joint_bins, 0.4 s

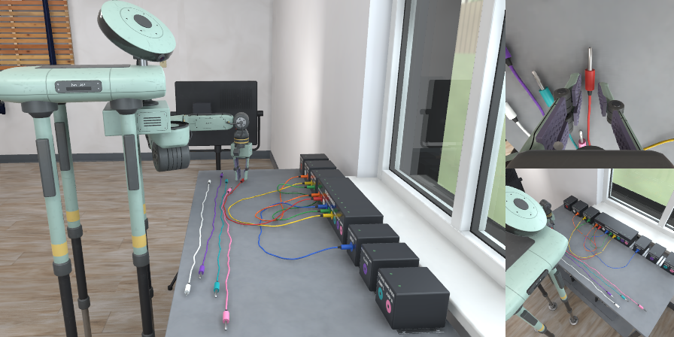R joints -102 95 86 115 -96 -92 -73, 546 310 34, 0 0 -100, 87 -50 0, 23. Torso joints 592. Base. Camera 155 -1431 597, 24 93 -29, 97 -25 0

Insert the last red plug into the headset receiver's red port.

128 126 132 128 131 130 128 48 128 128 128 128
